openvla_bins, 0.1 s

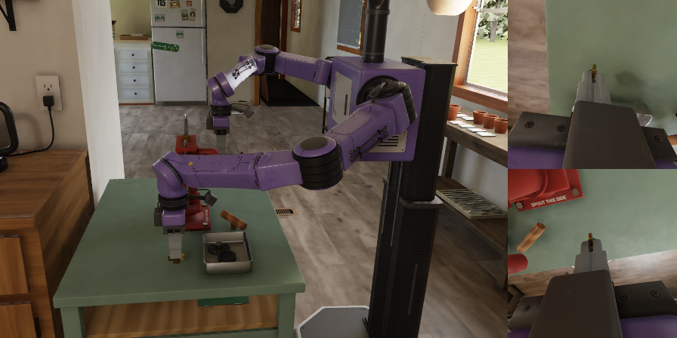R -104 -54 1444, -2 94 33, -11 -33 94, 4. L -189 202 1096, -2 94 34, -13 -34 93, 4. Base. Camera 616, 2 -94 -33

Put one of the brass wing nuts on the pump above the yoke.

122 113 119 128 128 128 0 128 128 128 128 128 128 0 128 128 128
